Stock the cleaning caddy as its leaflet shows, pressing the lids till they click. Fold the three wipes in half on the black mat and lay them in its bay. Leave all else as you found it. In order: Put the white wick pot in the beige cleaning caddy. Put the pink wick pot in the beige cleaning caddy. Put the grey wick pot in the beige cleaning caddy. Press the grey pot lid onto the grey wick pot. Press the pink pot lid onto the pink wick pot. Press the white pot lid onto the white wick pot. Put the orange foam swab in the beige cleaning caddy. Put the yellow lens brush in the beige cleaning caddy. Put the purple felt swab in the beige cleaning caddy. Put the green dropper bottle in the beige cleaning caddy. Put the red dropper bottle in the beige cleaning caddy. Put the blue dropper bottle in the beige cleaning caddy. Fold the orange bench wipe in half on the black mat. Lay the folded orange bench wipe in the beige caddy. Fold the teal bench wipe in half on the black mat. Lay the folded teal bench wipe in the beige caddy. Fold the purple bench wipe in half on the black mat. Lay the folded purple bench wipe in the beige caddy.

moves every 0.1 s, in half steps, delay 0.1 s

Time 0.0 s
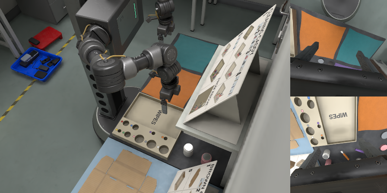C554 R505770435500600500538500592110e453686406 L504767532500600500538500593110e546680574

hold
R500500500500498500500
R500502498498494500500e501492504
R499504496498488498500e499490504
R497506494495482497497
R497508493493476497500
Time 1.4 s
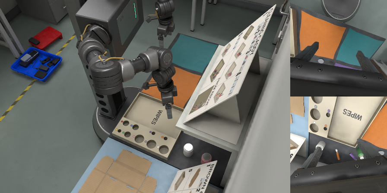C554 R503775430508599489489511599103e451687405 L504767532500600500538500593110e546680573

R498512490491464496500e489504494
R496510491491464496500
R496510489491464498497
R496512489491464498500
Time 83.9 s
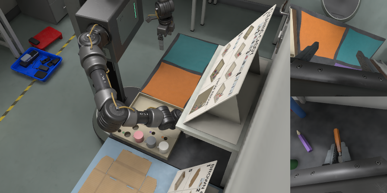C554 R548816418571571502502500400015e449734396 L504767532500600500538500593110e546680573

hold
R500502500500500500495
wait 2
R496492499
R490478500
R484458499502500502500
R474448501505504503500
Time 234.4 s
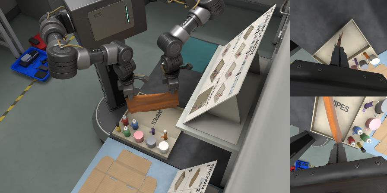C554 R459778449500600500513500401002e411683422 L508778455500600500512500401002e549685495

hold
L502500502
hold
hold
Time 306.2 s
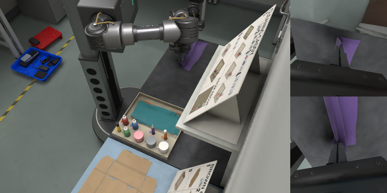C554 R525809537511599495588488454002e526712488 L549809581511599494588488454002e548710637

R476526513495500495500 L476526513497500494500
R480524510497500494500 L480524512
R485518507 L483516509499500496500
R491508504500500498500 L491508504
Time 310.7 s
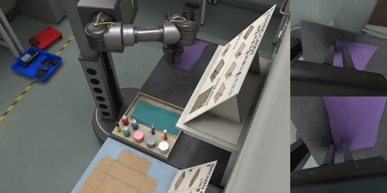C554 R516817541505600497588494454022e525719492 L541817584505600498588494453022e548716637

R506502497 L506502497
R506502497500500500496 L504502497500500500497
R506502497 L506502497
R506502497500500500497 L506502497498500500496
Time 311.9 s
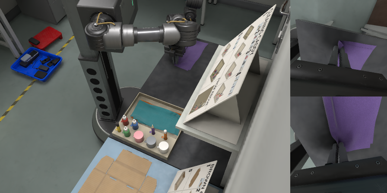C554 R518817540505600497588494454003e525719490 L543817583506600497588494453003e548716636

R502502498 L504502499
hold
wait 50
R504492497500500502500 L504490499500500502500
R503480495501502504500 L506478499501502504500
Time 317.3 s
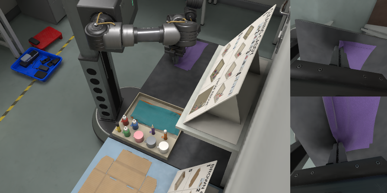C554 R518817540505600497588494453003e525718490 L543817583505600497588494453003e548716636

R505468495501502506500 L506466497503504506500
R505462495503504506500 L506460497503504506500
R507458497503504506500 L507454495503502506500
R509458494 L511454494503502504500
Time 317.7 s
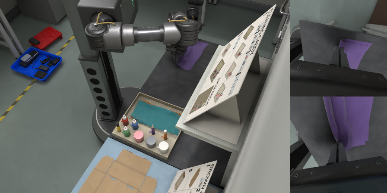C554 R519811539502600499587497452003e526714487 L544811582502600499587498451003e548711635

R515456493501502504500 L515454491
R517456491 L517454493
R518454490 L518452490
R516454489 L518452488500502502500e498458490
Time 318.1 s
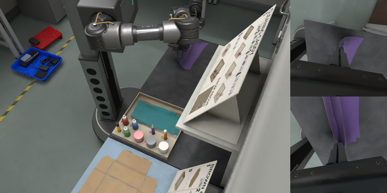C554 R522803538500600499587500450003e526708484 L547802581501600500587499450003e548704635

R512452489500502500500e496448489 L517452484
R510450488500504500500e493434493 L515452483500506500500
R506452487500506500500e491438487 L513452481500508500500
R502452487500508500500e492456481 L512454479500510500500
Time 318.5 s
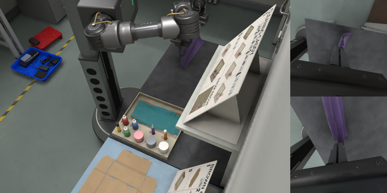C554 R525793535500600500586500449003e525697481 L551792578500600500586500449003e548696633

R495454487500512500500e492466481 L511458473500512500500
R489458484500514502500 L508464470502514500500
R482466483500518502500 L506468466502514500500
R480470481500518500500 L504472467500516500500
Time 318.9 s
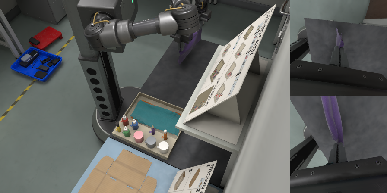C554 R524783533500600500582500442003e523689477 L553783573500600500581500442003e548690628

R481478485500514500500 L501478471500514500500
R486484491500510500500 L500484480500512500500
R493492495 L500492490
L501498496
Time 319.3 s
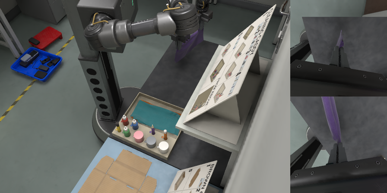C554 R520778530500600500575500434003e522686474 L554778567500600500575500434003e548686623

R500500500500502500500
hold
hold
hold
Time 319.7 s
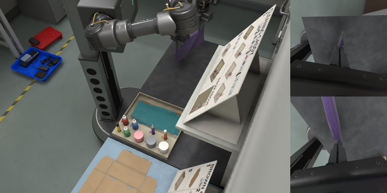C554 R520778529500600500574500433003e522686473 L554778567500600500574500433003e548686622

hold
B500500496
B500500487
B500500475
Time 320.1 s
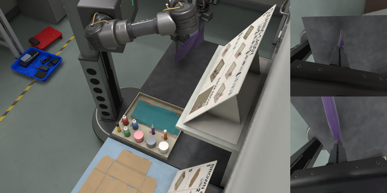C554 R520778529500600500574500433003e522686473 L554778566500600500574500433003e548686622

B500500464
B500500455
L499500496 B500500446
R498500498 B500500439
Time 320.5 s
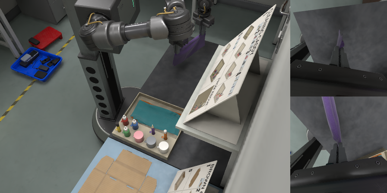C554 R518778520500600500567500426003e514686464 L555778554500600500567500426003e554686610

B500500433
L500498498 B500500428
B500500423
B500500420
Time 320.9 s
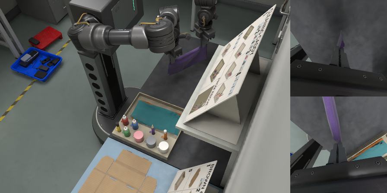C554 R509778503500600500552500414003e495686449 L553778528500600500552500414003e563686583

L498500498 B500500420
B500500420
B500500421
B500500426
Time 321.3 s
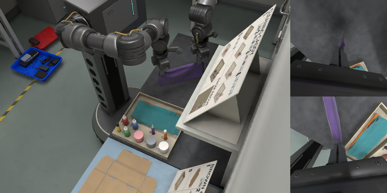C554 R495778484500600500529500404003e468686435 L543778498500600500529500404003e567686549

B500500429
B500500437
B500500442
B500500452
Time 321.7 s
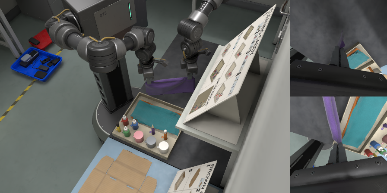C554 R479778471500600500508500400003e442686429 L529778475500600500508500400003e563686520

L503500504 B500500460
B500500470
R502500502 B500500480
B500500491
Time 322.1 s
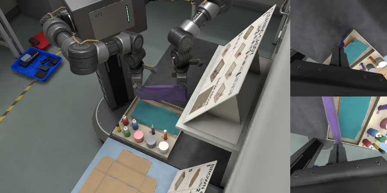C554 R469778465500600500496500400003e427686428 L519778463500600500496500400003e558686503

R502500502 L502498502
hold
hold
hold
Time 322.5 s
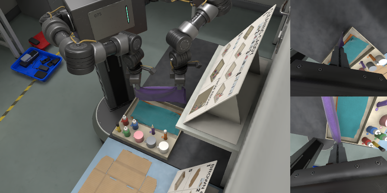C554 R468778465500600500494500400003e425686428 L518778462500600500494500400003e557686501

L498500500
hold
hold
hold
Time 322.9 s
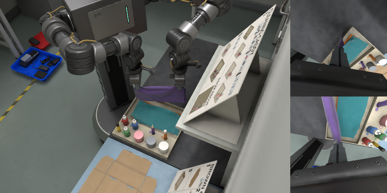C554 R468778465500600500494500400003e425686428 L518778462500600500494500400003e557686501

hold
hold
hold
hold
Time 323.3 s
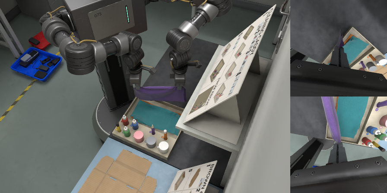C554 R468778465500600500494500400003e425686428 L518778462500600500494500400003e558686501

hold
hold
hold
hold
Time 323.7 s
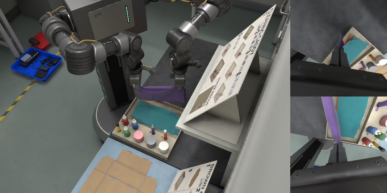C554 R468778465500600500494500400003e425686428 L518778462500600500494500400003e558686501

hold
hold
L500500498
R498500498500502500500 L496500491500504500500
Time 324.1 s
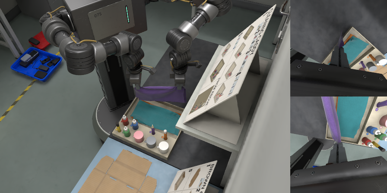C554 R468778465500600500494500400003e425686428 L518778462500600500494500400003e557686501

R497500494500504500500e496486503 L492500481500508500500
R494500491500506500500e494480503 L488500468500510500500
R492500489500508500500e490478500 L484500460500512500500
R489500486500512500500 L482500459500514500500
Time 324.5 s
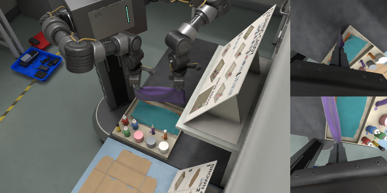C554 R467778464500600500492500400003e425684429 L517778458500600500490500401003e555686499

R486500482500514500500 L482500459498514500500
R486500480500514500500 L484502458498514500500
R486502478500514500500 L484502460500514500500
R488502478500516500500 L484502460500512500500
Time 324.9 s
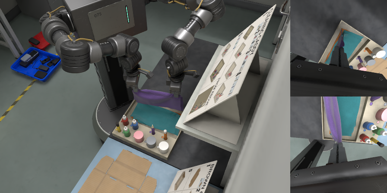C554 R465778460500600500483500401003e421682427 L513778449500600500480500402003e549687494

R490502478500516500500 L486500460500512500500
R490502478500514500500 L486502462498512500500
R490502478500512500500 L487502464498510500500
R492504479500512500500 L489502465500510500500
